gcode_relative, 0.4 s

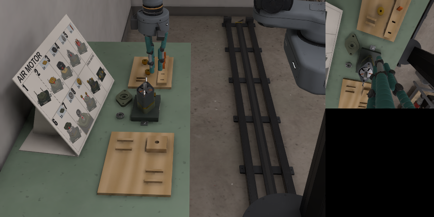R 564 -95 120, 0 1 -100, -48 -88 -1, 20. Base. Camera 457 1156 874, 5 -80 -60, -100 -5 -2

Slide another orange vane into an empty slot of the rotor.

G91 G1 X-10.5 Y-87.3 Z-19.2 A-0.2 B-0.3 C-0.8 S20.0
